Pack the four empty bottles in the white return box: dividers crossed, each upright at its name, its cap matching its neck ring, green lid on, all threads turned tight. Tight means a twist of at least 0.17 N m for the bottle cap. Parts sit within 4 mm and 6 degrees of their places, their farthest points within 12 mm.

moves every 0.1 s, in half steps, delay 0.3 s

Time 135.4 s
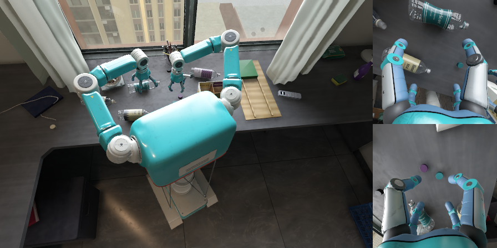C560 R495754460500600500421500439072t500458623i543500623m500542623r458500623e564682476 L448741458497599514526488596126t500571623i571500623m500429623r429500623e400683399

R492546491500496500500e479530504 L502536554504512505500
R493540492e480526503 L502536549504512505500
R495536493500498500500 L502534545503510504500
R495528493 L502530538503508504500
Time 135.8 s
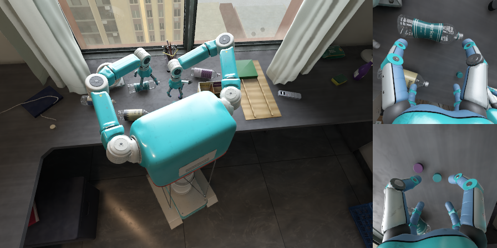C560 R493765458500600500423500436072t500458623i543500623m500542623r458500623e559687477 L449749471495599516535486593126t500571623i571500623m500429623r429500623e408689404

R496522495502498501500 L499524530503506502500
R497512496 L501516519503504502500
R497506496500498500500 L501508510
L501502503
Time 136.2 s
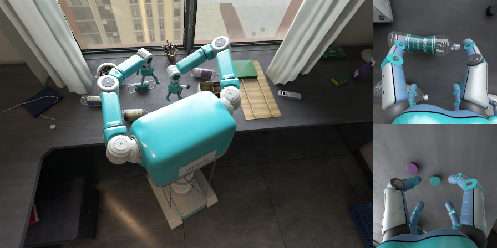C560 R491773457500600500424500435072t500458623i543500623m500542623r458500623e555692478 L449757481494598518543486589126t500571623i571500623m500429623r429500623e418696408

hold
hold
L501496498
R501500498t500504500i496500500m500496500r504500500 L501498498500502500500t500496500i495500500m500504500r505500500
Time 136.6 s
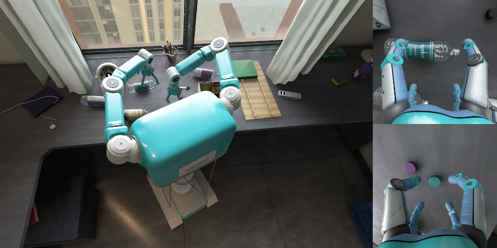C560 R491776457500600500425500434072t500458623i543500623m500542623r458500623e554694478 L449760484493598520545485588126t500571623i571500623m500429623r429500623e421698409

R501506498t500505500i495500500m500495500r505500500 L494504499t500495500m500505500
R501518498t500505500i495500500m500495500r505500500 L485516498500502500500t500495500i495500500m500505500r505500500
R501532498t500505500i495500500m500495500r505500500 L470534499500504500500t500497500i495500501m500505501r505500501
R500542500t500505500i495500500m500495500r505500500 L462550499500508500500t500489502i482500503m500518503r519500503
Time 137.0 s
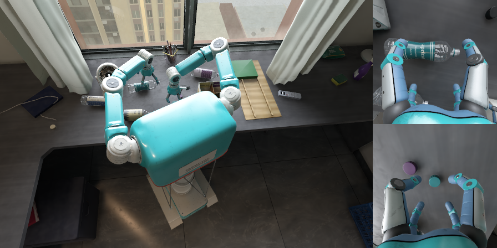C560 R491776456500600500425500434071t500458623i542500623m500542623r458500623e554694478 L449760484493598520545485588126t500570623i570500623m500430623r430500623e421699409

R498542499t500505500i495500500m500495500r505500500 L461558501500508500500t500500501i496500501m500504501r505500501
R501534498t500505500i494500500m500495500r505500500 L470560504t500490501i483500501m500517501r516500501
R501524498t500505500i494500500m500495500r505500500 L483556506t500505499i509500498m500491498r490500498
R501518498t500505500i494500500m500495500r505500500 L493548508502502501500t500504498r490500498
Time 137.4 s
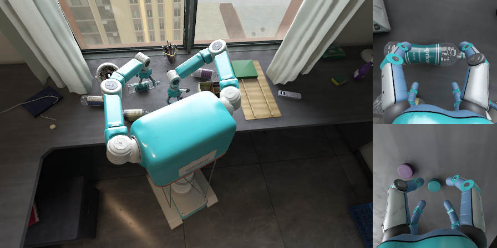C560 R491783457500600500425500434058t500465623i536500623m500536623r464500623e553699478 L443768485494598520548485586111t500563624i561500624m500438624r439500624e418703408

Rt500505500i494500500m500495500r505500500 L499540506
R501502498t500505500i494500500m500495500r505500500 L499534506
Rt500505500i494500500m500495500r505500500 L500524504
Rt500505500i494500500m500495500r505500500 L501516503
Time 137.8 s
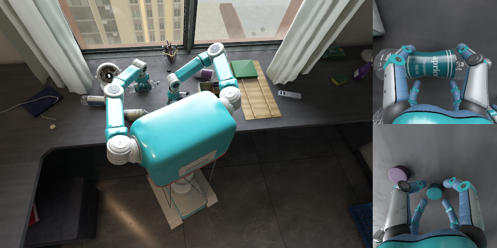C560 R491789457500600500425500434047t500471623i530500623m500530623r470500623e552703478 L438780486495598520550485585108t500562624i559500625m500441625r441500625e420711408

Rt500505500i494500500m500495500r505500500
R501496498t500505500i494500500m500495500r505500500 L501500498
Rt500505500i494500500m500494500r505500500
Rt500505500i494500500m500494500r505500500
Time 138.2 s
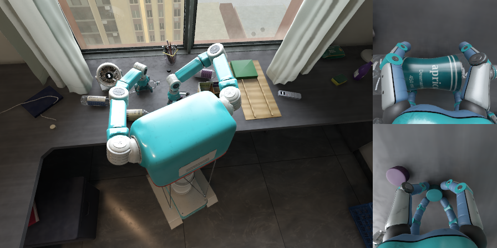C560 R491790457500600500425500434035t500477623i523500624m500525623r475500623e552704478 L438787488495598520550485585116t500564623i564500623m500435624r436500623e425716408

Rt500505498i491500496m500492497r508500497
Rt500514492i479500487m500479488r521500489
Rt500522486i468500477m500468478r531500479 L500498500t500494500i496500500m500503500r504500500
Rt500524485i467500476m500467477r533500477 L500498500500498500500m500504500r505500500
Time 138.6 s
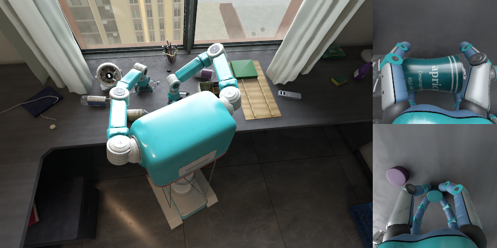C560 R491790456500600500425500434028t500481624i519500625m500521624r478500624e552704478 L438787488495598520550485585116t500565623i565500623m500435624r436500623e425716408

Rt500523486i469500478 L501500498i496500500r505500500
Lt500498500i496500500m500504500r505500500
Rt500522486 L500500500499498502500t500499500i496500500m500504500r505500500
Lt500499500i496500500r505500500
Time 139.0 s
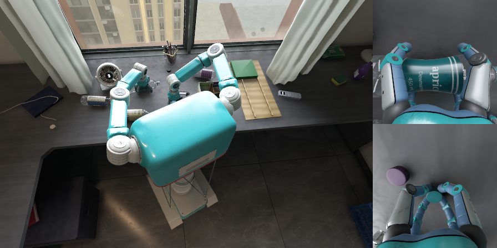C560 R491790456500600500425500434024t500483623i516500622m500519623r479500623e552704478 L438787488495598520550485585109t500560623i562500623m500438624r438500623e425716408

Lt500498500i496500500m500504500r505500500
Lt500497500i495500500m500504500r505500500
Lt500497500i495500500m500504500r505500500
Lt500497500i495500500m500504500r505500500
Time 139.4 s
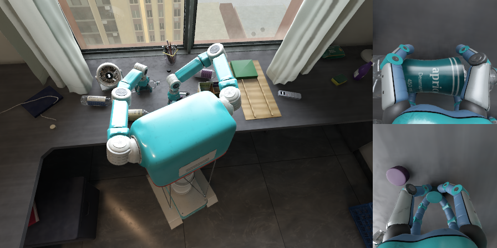C560 R491790456500600500425500434024t500483622i516500622m500519623r480500623e552704478 L438788488494598520549486586103t500558623i558500623m500442624r444500623e427717409

Lt500497500i495500500m500504500r505500500
Lt500496500i495500500m500504500r505500500
Lt500496500i495500500m500504500r501500500
Lt500501500i495500500m500504500
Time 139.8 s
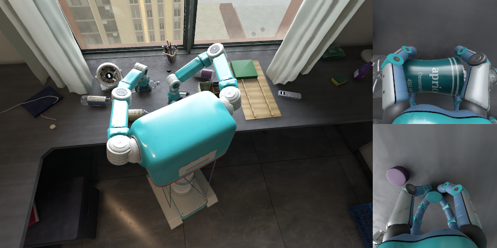C560 R491790456500600500425500434024t500483622i516500622m500519623r480500623e552704478 L438788488494598520549486586096t500555623i552500623m500446623r449500623e427717409

Li495500500m500504500
Ri470500479m499468478r534500476 Li495500500m500504500
Rm499468478 Li495500500m500504500
Rm499468478 Li495500500m500505500
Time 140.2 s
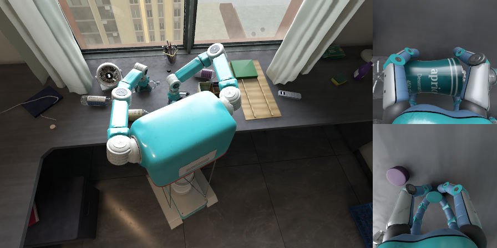C560 R491790456500600500425500434024t500483622i516500622m500519623r480500623e552704478 L438788488494598520549486586089t500553623i547500623m500450623r451500623e427717409

Rm499468478r533500477 Li495500500m500505500
Ri470500480m498468478 Li495500500m500505500
Rm498468478 Li498500500m500505500
Rm498468478r534500476 Lt500492500i494500499m500506499r507500500
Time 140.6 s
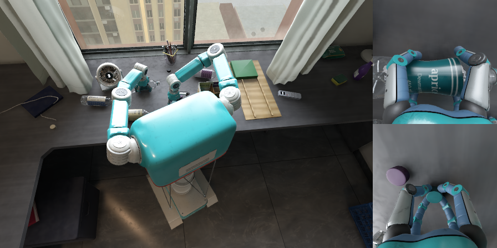C560 R491790456500600500425500434024t500483622i516500622m500519623r480500623e552704478 L438788488494598520549486586086t500555623i541500623m500456623r451500623e427717409

Rm498468478 Lt500484500i485500497m500515498r517500499
Rm498468478 Lt500479498i476500493m500523494r526500496
Rm498468478 Lt500481498i477500493m500523494r526500495
Rm498468478 Li483500495m500518495r526500495
Rm498468478 Li488500497m499513497r523500496
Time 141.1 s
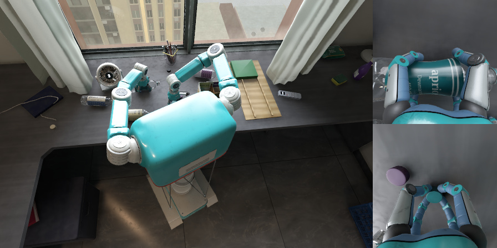C560 R491790456500600500425500434024t500483622i516500622m500519623r480500623e552704478 L438788488494598520549486586075t500549623i535500623m500462623r454500623e427717409

Rm498468478
Rm498468478 Lm499512497
R501494498m498468478 L501496498i488501496m499512497
R501482498m498468478 L501486498i488501496m498512497r522501495
R500462500m498468478 L499472497i488501496m498512497r522501495
R497432498500496500500m497468478e504450500 L501448498501500498500i488501497m498512498r522501496
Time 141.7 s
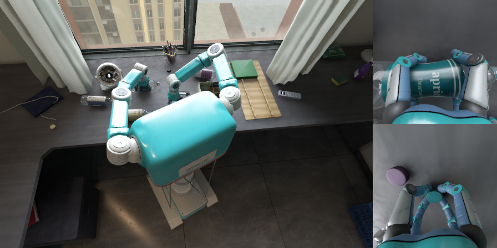C560 R491790456500600500425500434024t500483622i516500622m500519623r480500623e552704478 L438788488494598520549486586066t500547622i530500621m500467621r456500623e427717409

R490408494500490500500m497468478 L502430497502500497500i488501497m497512498r522501496
R477408487500474500500m497468478 L503428486509498489500i488502497m497512498r522502496
R467420481500458500500t499522486m497468478 L503434474515494481500i488502497m497512497r522502496
R458422476500448500500t499522486i471500481m497468478 L503444465520492472500i488502497m497512497r522502496
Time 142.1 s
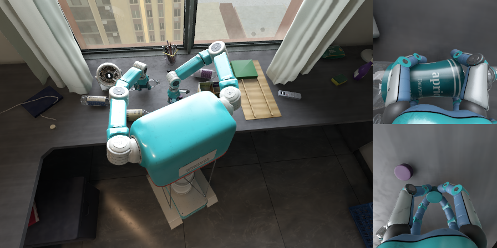C560 R490782457500600500426500433024t500483622i516500622m500519623r480500623e553698478 L438782488494598520549485586066t500547622i529500621m500467621r456500623e424713409

R455416475500444500500t499522486m497468478 L506452460525492464500i488502497m496512497r522502496
R455410475500440500500t499522486m497468478 L508460457528492458500i488502496m496512497r522502495
R455410475500438500500t499522486m497468478 L509464455529494457500i488503496m496512497r522503495
R454412476500438500500t499522486m497468478 L509468455527494456500i488503496m495512497r522503495
